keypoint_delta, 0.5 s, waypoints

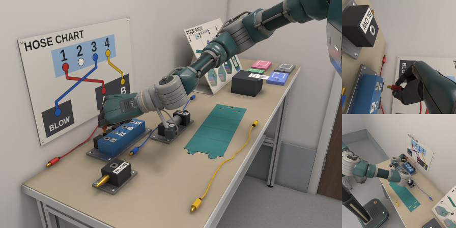R -189 393 765, -57 61 55, -78 -19 -60, 2, tips 14 35 125, 16 58 126, 7 46 62, -10 43 56, -22 42 51. Base. Camera 488, 0 43 90, 100 0 0

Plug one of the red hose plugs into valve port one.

R500508496505503500512507505t501516495i503485495m500500500r500500500l500500500 B500500500
